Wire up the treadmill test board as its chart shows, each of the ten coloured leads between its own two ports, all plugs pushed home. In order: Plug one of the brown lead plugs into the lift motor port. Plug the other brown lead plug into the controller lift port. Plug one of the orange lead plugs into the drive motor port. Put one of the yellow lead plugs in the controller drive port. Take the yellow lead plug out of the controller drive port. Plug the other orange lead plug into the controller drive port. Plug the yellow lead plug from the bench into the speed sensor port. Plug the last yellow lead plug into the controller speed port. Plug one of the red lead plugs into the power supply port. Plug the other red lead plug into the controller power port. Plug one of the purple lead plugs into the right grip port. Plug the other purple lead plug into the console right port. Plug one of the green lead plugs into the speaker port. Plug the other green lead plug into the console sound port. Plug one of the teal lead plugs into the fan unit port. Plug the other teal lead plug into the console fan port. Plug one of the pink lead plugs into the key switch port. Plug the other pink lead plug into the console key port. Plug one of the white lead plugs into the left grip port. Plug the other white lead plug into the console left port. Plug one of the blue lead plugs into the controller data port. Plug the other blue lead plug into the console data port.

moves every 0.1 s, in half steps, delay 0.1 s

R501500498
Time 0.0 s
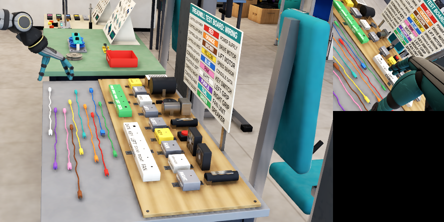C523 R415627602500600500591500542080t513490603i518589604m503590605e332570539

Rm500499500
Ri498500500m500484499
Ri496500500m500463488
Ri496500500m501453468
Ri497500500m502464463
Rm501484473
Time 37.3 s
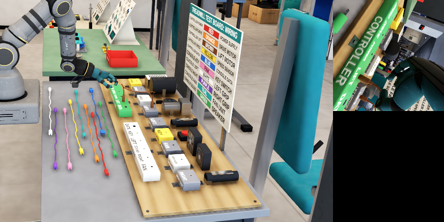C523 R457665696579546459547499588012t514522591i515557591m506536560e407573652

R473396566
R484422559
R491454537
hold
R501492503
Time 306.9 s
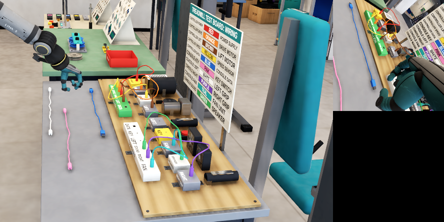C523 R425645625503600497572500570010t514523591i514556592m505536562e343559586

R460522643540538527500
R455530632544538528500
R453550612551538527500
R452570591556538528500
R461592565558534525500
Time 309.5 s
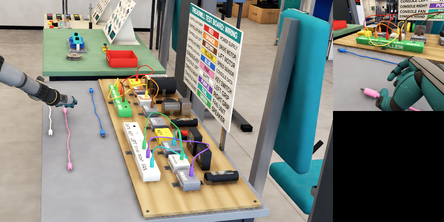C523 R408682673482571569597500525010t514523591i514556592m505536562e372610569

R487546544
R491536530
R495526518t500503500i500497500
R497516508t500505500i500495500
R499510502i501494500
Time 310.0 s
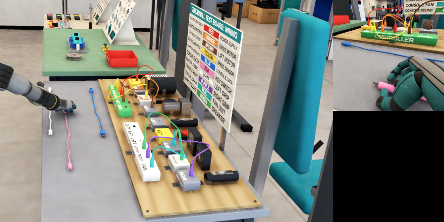C523 R406691682482571568597501525009t514523591i514555592m505536562e376619575

Ri501494500
R500506500t500497500i501494500
R499506502500500500500
Rt500507496i501493495m500500501
Rt502517491i503487490m500500499
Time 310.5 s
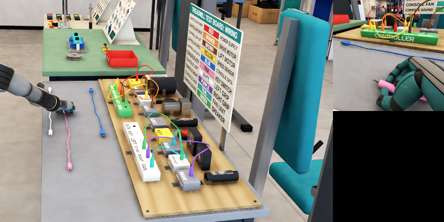C523 R406692682482571568597500525005t515524591i516547593m505536560e376620576

Rt503523486i504483486m500500498
Rt503521487m500500498
Rt502522487i504482487m500500498
Rm500500498
R500500500t503522487m500500498
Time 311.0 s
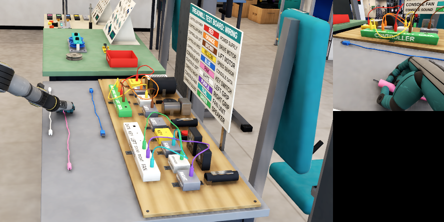C523 R406692682482571568597500525002t515527590i516546591m506537558e376620576

R500492500i505481485m500500498
R500480500
R500464500t502520488i504482486m500500498
R500452500t502516491i503485490m500500498
R500452500t501511494i502489493m500500498
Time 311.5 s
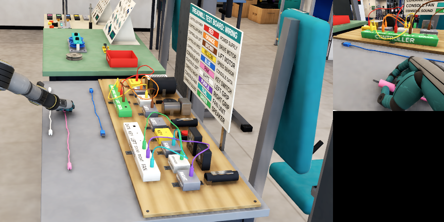C523 R406690682482571568597500525002t514528590i515547592m506537555e376618575

R500460500t502510495i502490494m500500498
R501476498m500501499
hold
hold
R500498500
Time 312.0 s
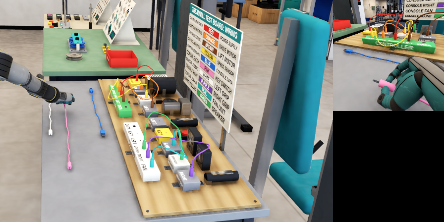C523 R406682682482571568597500525002t515527590i515547592m506538552e376611575

hold
hold
R500476496
R501450491
R502408482
R502378475497498498500e455372493
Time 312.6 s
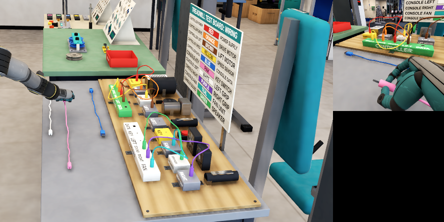C523 R406678681482571569597500525003t515527590i516547592m506538552e375608575

R501372465487492494500
R499386460473486490500t502512494i503488492
R497418453455478486500t502515493i503487491
R498442451443472481500t502517491i503485489
R499460457446472480500t503519489i504483487
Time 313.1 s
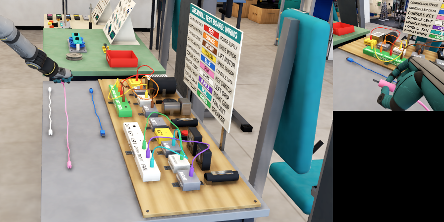C523 R406657674482579558595499531002t515527590i515547592m506538552e362575580

R502470466456478484500t503520488i504481486
R504480479473488490500t503521487i504481484
Rt503520488i504482486
Rt502516492i503485490m500500499
Rt502511495i502489493
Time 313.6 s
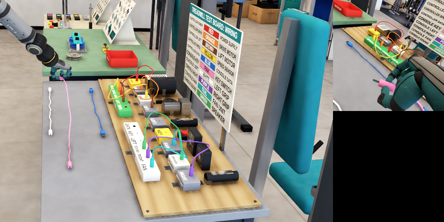C523 R406652667485594531590500544002t515528590i516547592m506538552e346559599

Rt502510496i502490494
hold
Rm500500501
hold
hold
B505496500
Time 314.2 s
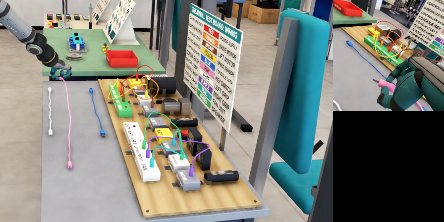C523 R406652667485594531590500544003t515527591i515547592m506538552e345558599

B515488500
R504500498 B526478500
B536471499
B543465499
B549461499
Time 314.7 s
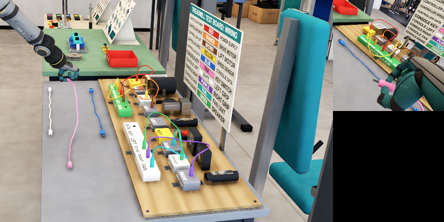C523 R417652662485594531590500544003t515527591i516547592m506538553e356559594

B551458500
B551459500
B547462500
B542466499
B534472499
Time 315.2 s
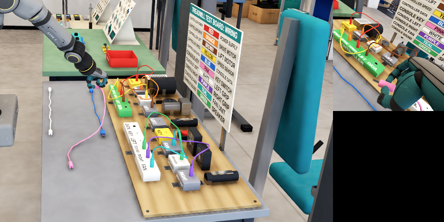C523 R444652649485594531590500544003t515527591i516547592m506538553e385558580

B524480500
B513490500
hold
hold
hold
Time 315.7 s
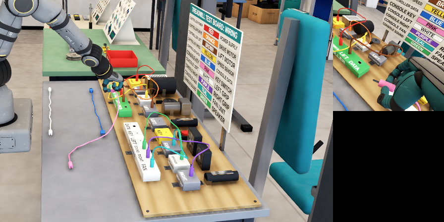C523 R459652642485594531590500544003t515527591i516547592m506538553e398558574

hold
R500498500
R493494512498498499500
R486486526498494496500
R484472549498490492500
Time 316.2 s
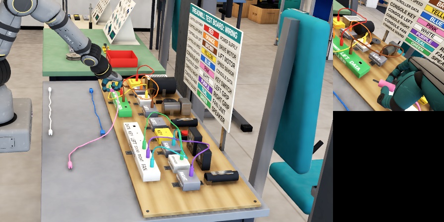C523 R459651642485594531590500544003t515527591i516547592m506538553e397558575

R488460564496484488500
R512456557493480481500
R540460534487478475500
R571472488482476468500
R589488445475476461500t501511495i502489493
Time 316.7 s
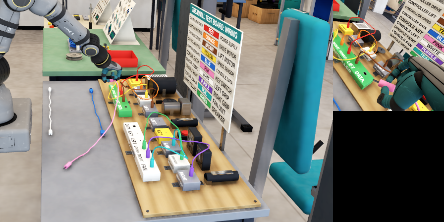C523 R458645652491596525584494554003t515527591i516547592m506538553e394557582

R594500410468478454500t502513493i503487491
R592508395459478448500t502516491i503485489
R594510396451480446500t503518490i503484488
R598512404445480444500t503520488i504482486
R607512416441482444500t503521487i505481484
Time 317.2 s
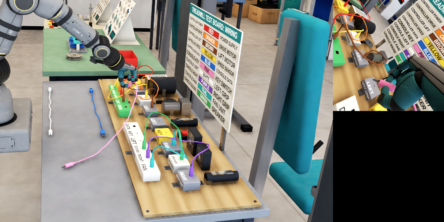C523 R476644638517598506571484568002t515527590i516547592m506538553e398558579

R612512427440482446500
R617514434440482446500
R617520439440482448500
R607540447448484455500
R593564457457486463500
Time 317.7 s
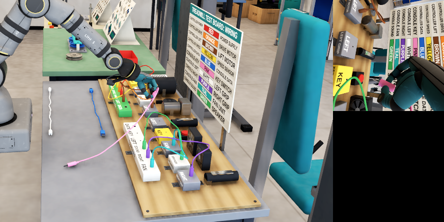C523 R503647620558576471554492584002t515528590i515547592m506538553e405564589

R571592474473492476500
R550612489485494486500
R527612503495498492500e560580521
R511600512t503522486i505479484e546570517
R499574521
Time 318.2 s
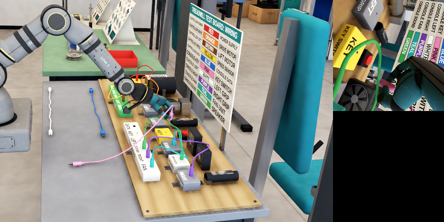C523 R518664614572558461547501588002t515528590i515547592m506538553e419579596

R491550530500500500500t503521487i505480485
R488526535t502517491i504483489m500500499
R485510535t501513493i503487492
R487500528t501512494i503488493
R492496521
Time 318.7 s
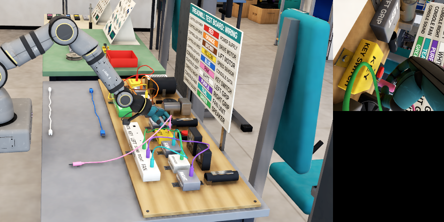C523 R517675620572558461547500588002t515528591i515547592m506538552e422586601

Rm500500501
hold
hold
hold
R496502500
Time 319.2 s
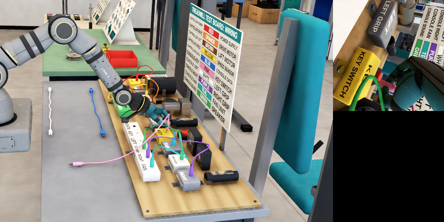C523 R516674623572558461547500588002t515527591i515547592m506538553e421586603

R493506500
R494512501
R497514501
hold
hold
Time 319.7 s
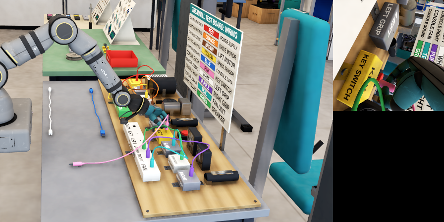C523 R515676623572558461547500588002t515527591i515547592m506538553e422587603

Rt502514493i503486491
R499502497500500500500t502516491i504484489
Rt502518490i504482488
Rt503520488i505481486
R499506497t503523485i505478482
R499510497
R498516496
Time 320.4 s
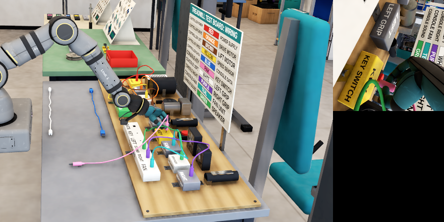C523 R515676623572557461547500588002t514528590i515547592m506538553e422587603

R498522496
R498526496
R498526496
R498524496
R498520496
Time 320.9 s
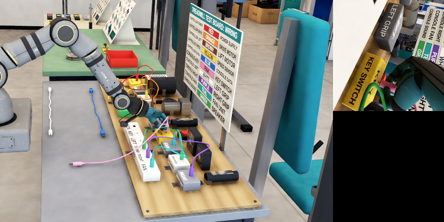C523 R515678623573557462547499588001t512528590i515547593m506538553e423589604

R498514496
R499508497
R500506496
hold
hold
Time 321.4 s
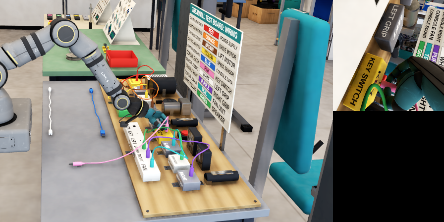C523 R515678623572557462547499588001t511529590i515547593m506538553e423589604

R499508494499494502500
R497510493500488500500
R495514492500476500500
R495518492499470502500
R494518494499480502500
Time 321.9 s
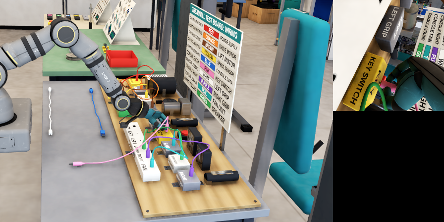C523 R515678624575557466542499591001t511529590i515547593m506538553e424588601

R496520495498498503500
R496520495498518503500
R499522494498530503500
R499520494498534503500
R499518494498530503500
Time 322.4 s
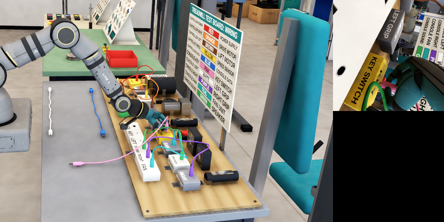C523 R514679624575557467541499591001t510529590i515547593m506538553e424589601

R499514494498512503500
R499510494499496502500
R497508493499490502500
R499508494499492502500
hold
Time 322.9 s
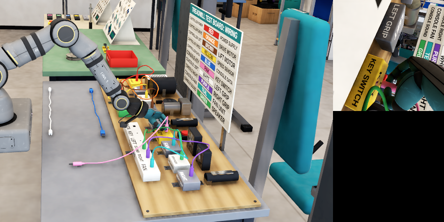C523 R514679623572557461549499587001t510529590i515547593m506538553e422589604

hold
hold
R499512494t507522487
R499514494t506516491i504483488m500499502
Rt505505498i501496495m500500505
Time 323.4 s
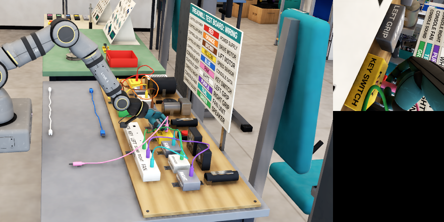C523 R514679623573557462547499588001t510529590i515547593m506538553e423589604

Rt504496501i499506498m500499508
Rt504494501i499507499m500500505
R502502497499500502500t503494501i499507500
R502484497503500507500t501497500m499500503
R505470496508500514500i500501500m499500504
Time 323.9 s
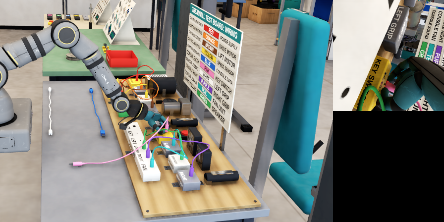C523 R514681623572558461547500588010t515524590i514555591m506537559e423590604

R507458497512500519500i500499500
R509456496512500519500m500500504
R506468499508500514500t500501500
Rm500499502
R501492498502500504500
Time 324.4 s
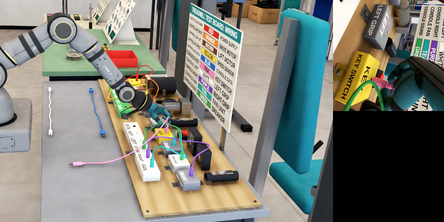C523 R515674623565567465547500588010t515524590i514555591m505537564e422584598

Rt499502500i500497500m500500499
Rt500504500i501495500m500500498
hold
Rt500503500i500496500m500500499
hold
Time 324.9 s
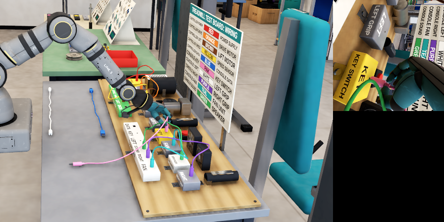C523 R515673623564568466547500588004t515527590i515551592m505536563e422583597

Rt500500499i500498499m500500499
Rt501507496i502492496m500500498
Rt502514492i503486491m500500497
Rt502515492i503486492
Rt501512494i501489494m500500497
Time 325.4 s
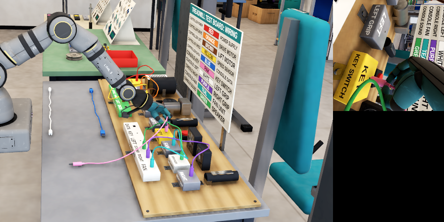C523 R515673623564568466547500588001t515528590i516548591m505537561e422583597

Rt501510495i501491496m500500497
Rt501509496i501492496
Rt501511494i499491495m500500497
R498506499t503516491i503486491
R497512501t504519487i504483487m500500498
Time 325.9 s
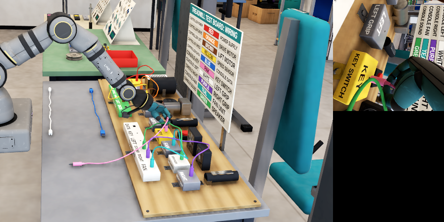C523 R515673623564568466547500588000t514530590i516545591m505537557e422583597

R497520501t504519487i504483487m500500498
R494528501t504518488i504484488m500500498
R494534501m500500498
R493538500i504483488m500501498
R493538500t505518488
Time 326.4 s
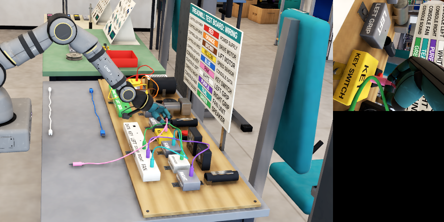C523 R516674623565568466547499588000t513535588i516543589m505537554e423584597

hold
R493526500t505511493i503489492m500499502
R488504500t504497499i500503499m500499504
R487498499t503488503i498513502m500499508
R488494500t503486503i498515502m500499508
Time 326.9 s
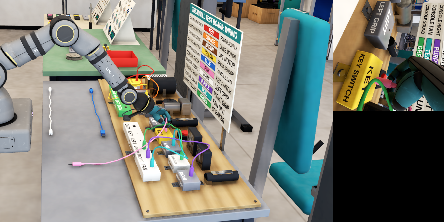C523 R516676623564569466547500588000t510536588i516543590m505538552e424586598

Rt504488502i498513501m500499507
Rt505493500i499505500m500500506
Rt504497499i500501500m500500505
Rt501500499i500498500m500500506
Rt499502499m500499505
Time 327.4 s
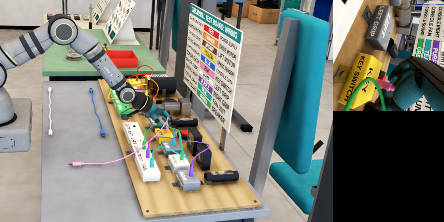C523 R515676623564569466547500588012t516521591i514556591m505537562e423585598

hold
Rm500500502
Rm500500502
Rt500501500
hold
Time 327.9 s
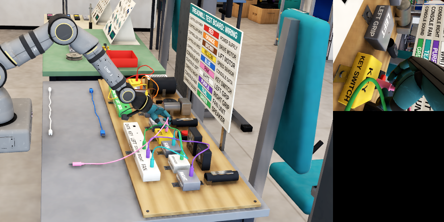C523 R515676623564568466547500588009t515524590i515555591m505536567e423585598

Rm500500499
R500500496
Rm500500498
hold
R501500498m500500497
hold
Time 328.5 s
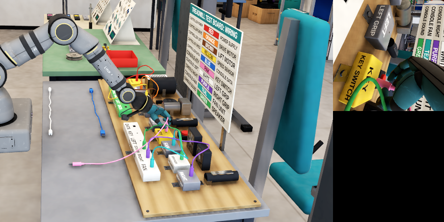C523 R515676623564568466547500588009t515524590i515555591m505537566e423585598

Rm500500497
Rm500500496
R499496497
R499490497m500499498
R499484497m500499499
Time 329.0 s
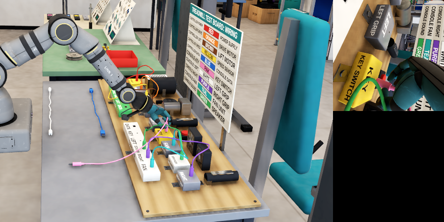C523 R515676623564568465547500588009t515524590i515555591m505537561e423585598

R499480497
R498482499
Rm500499501
Rm500500502
hold
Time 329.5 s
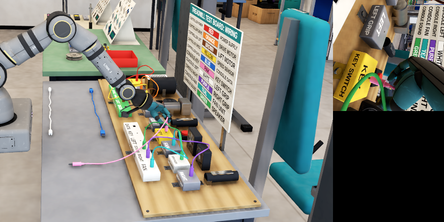C523 R515673623564568466547500588009t515524590i515555591m505536561e422583597

Rt500505500i501495500
hold
hold
Ri500497500
hold
Rt500497500i499500500
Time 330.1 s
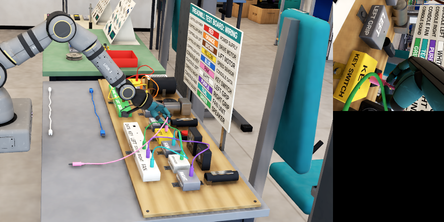C523 R515673623564568466547500588002t515528590i515550591m505537562e422583597

Rt501502498i501495498m500500499
Rt501508496i502491496m500500497
Rt501513494i502488493
Rt501511495i502490494m500500497
Rt501508496i501491495m500500497
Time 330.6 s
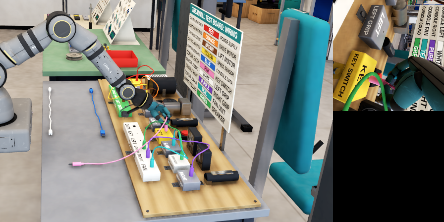C523 R515672623564568466547500588000t515530589i517547591m505537560e422583597

Rt500505498i499492496
Ri498493496m500500497
R497502501t501503499i498495498
R498502503t501502500i500498499m500500498
R498504503t501501500i500499500m500500498
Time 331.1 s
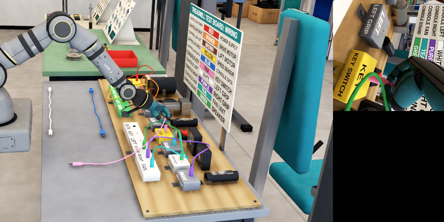C523 R515672623564568466547500588000t514533589i517543590m505537556e422583597

Rt501500500
Rt501500501i499500501m500500501
R497504501t501500501m500500502
Rm500500503
Rm500500503
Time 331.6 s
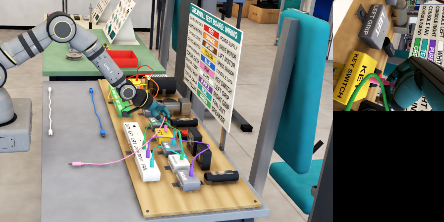C523 R515673623564568466547500588000t514532590i516543591m505537556e422583597

Rm500500503
hold
Rm500500502
Rm500500502
hold
